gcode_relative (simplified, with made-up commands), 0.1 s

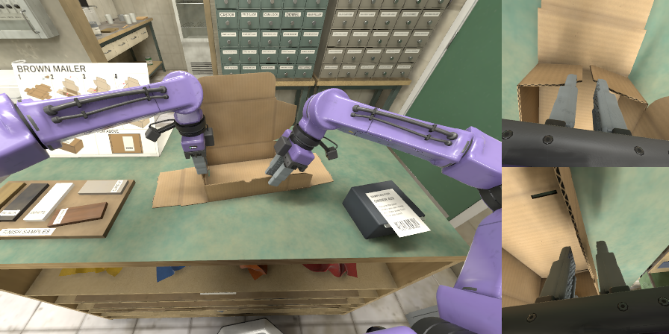R 462 -127 74, -1 47 -88, -100 -1 1, 28. L 531 64 76, 1 0 -100, 100 1 1, 23. Base. Head -9 45. Camera 130 -13 453, 70 -11 -71, -16 -99 0

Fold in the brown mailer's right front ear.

T1 G91 G1 X0.8 Y-14.6 Z-5.6 A3.3 B-0.1 C0.0 S28.5
T2 G91 G1 X0.0 Y0.0 Z0.0 A0.0 B0.0 C0.0 S25.0
